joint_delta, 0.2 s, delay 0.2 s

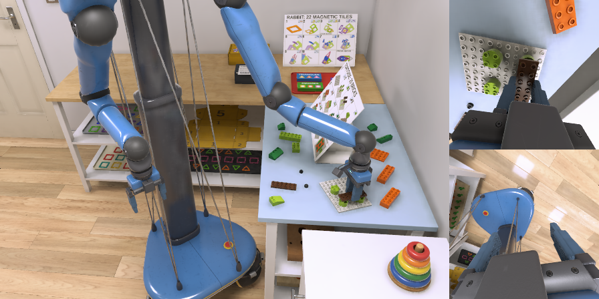R joints -2 -42 128 0 -86 2, 180 -212 863, 0 0 -100, 0 -100 0, 94. L joints 23 23 58 0 -81 46, 522 406 809, 0 0 -100, 94 -34 0, 31. Torso joints 775. Base. Camera 1100 -466 1756, -68 42 -60, 55 83 -5

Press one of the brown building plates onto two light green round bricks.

R491505499499495509500 L500526416500554500469 B500500500
